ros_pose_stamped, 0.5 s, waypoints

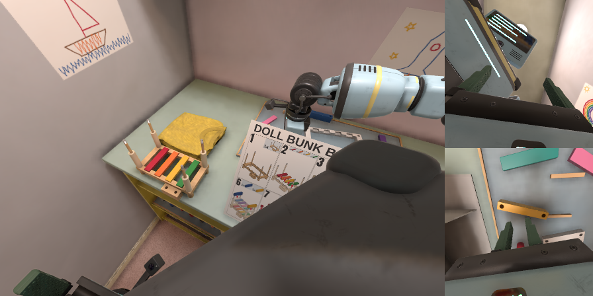R 413 -443 81, -1 0 -100, 71 -71 -1, 27. L 225 92 306, 0 -20 98, 77 63 13, 110. Base. Head -30 50. Camera 160 -39 551, 56 -32 -76, -50 -87 0
right_pose: {position: {x: 0.4132, y: -0.4430, z: 0.0811}, orientation: {x: -0.924, y: -0.383, z: 0.002, w: 0.002}}
right_gripper: {position: 0.0270}
left_pose: {position: {x: 0.2248, y: 0.0920, z: 0.3056}, orientation: {x: 0.091, y: 0.041, z: -0.420, w: 0.902}}
left_gripper: {position: 0.1100}
base: {forward: 0.0000, left: 0.0000, turn_left: 0.000}
head: {pan: -0.525, tilt: 0.871}

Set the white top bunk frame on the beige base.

right_pose: {position: {x: 0.4070, y: -0.6201, z: 0.0686}, orientation: {x: -0.920, y: -0.391, z: 0.000, w: 0.001}}
right_gripper: {position: 0.0310}
left_pose: {position: {x: 0.2248, y: 0.0922, z: 0.3058}, orientation: {x: 0.091, y: 0.041, z: -0.420, w: 0.902}}
base: {forward: -0.0001, left: -0.0001, turn_left: 0.000}
